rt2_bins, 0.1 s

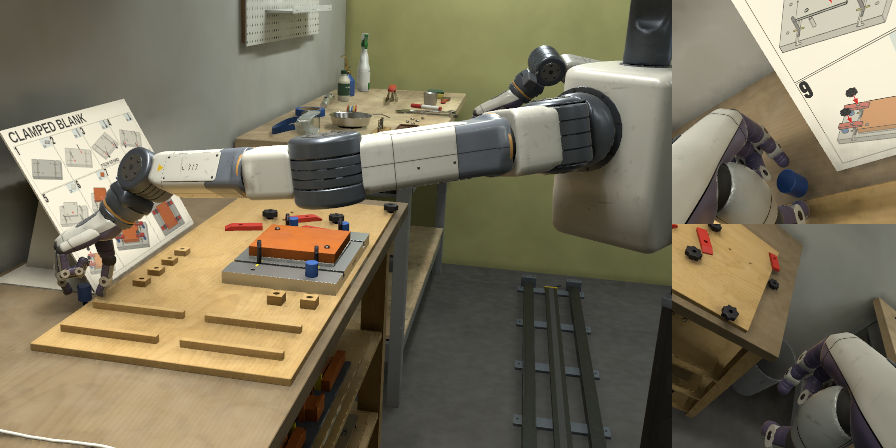R 505 -248 161, 4 3 -100, 91 41 5, 17, tips 15 25 124, 15 69 125, 6 43 74, -10 41 66, -22 39 59. L 609 686 30, 3 4 -100, -67 -74 -5, 22, tips 16 -21 124, 15 -72 125, 7 -43 74, -10 -40 66, -22 -39 59. Base. Camera -495 1221 494, 68 -68 -29, -70 -71 3

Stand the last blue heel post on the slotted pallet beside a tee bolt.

0 128 128 128 128 128 128 211 128 128 128 128 128 128 128 128 128 128 128 128 128 128 128 128 128 128 128 128 128 207 128 124 128 128 131 128 128 128 128 128 128 128 128 128 128 128 128 128
